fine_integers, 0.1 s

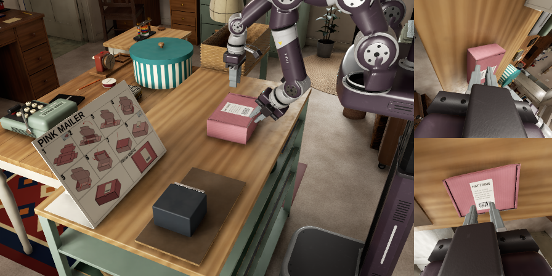R 526 2 1053, 0 0 -100, 4 -100 0, 30. L 384 161 1020, 61 -24 -76, 78 3 62, 14. Base. Camera 57 1255 1689, 35 -75 -56, -91 -42 0
52627,150,105308,-31403,-624,-71,3000,38448,16124,102015,17919,16997,3885,1431,0,0,0

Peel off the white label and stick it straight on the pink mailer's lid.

done
